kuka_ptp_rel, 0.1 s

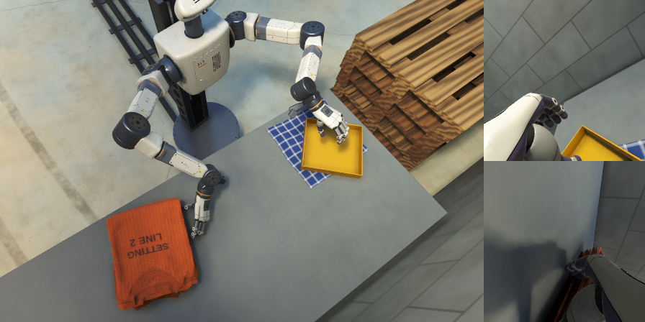R joints -57 136 28 97 56 -76 56, 564 -492 823, -29 -73 -62, 95 -29 -11, 96, tips 16 -13 123, 21 106 124, 4 106 125, -12 106 122, -37 121 89. L joints 101 28 -88 87 41 -74 72, 728 113 1002, 42 5 -91, -90 -12 -42, 60, tips 15 -9 124, 21 -84 125, 4 -84 125, -12 -85 122, -28 -87 109. Torso joints 530. Base. Camera 881 -526 2006, -28 29 -91, 68 73 2

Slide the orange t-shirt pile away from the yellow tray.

R: PTP_REL {A1 0.11, A2 -0.44, A3 -0.30, A4 -0.42, A5 -0.24, A6 0.54, A7 -0.50}
L: PTP_REL {A1 -0.02, A2 -0.01, A3 0.00, A4 -0.05, A5 0.00, A6 0.03, A7 -0.02}
L: GRIP(60.5)
